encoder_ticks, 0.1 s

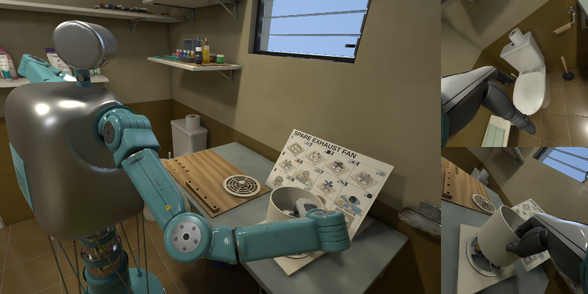R joints -10 56 50 69 103 -85 -73, 348 -619 149, 31 17 -94, 80 48 35, 0, tips 17 41 124, 22 54 125, 6 54 126. L joints 27 109 -46 135 43 -49 86, 365 446 157, 0 0 -100, -91 -42 0, 96, tips 15 12 123, 21 -106 124, 4 -106 125. Torso joints 328. Base. Camera -194 -767 627, 69 59 -42, 66 -75 4
1937,2685,2617,2828,3220,1080,1212,0,17,41,124,22,54,125,6,54,126,2358,3291,1528,3585,2539,1487,3028,96,15,12,123,21,-106,124,4,-106,125,328,0,0,2048

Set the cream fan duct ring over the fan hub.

1947,2674,2586,2812,3203,1097,1186,0,21,77,104,19,29,111,5,36,115,2359,3293,1527,3586,2538,1489,3028,96,15,12,123,21,-106,124,4,-106,125,328,0,0,2048
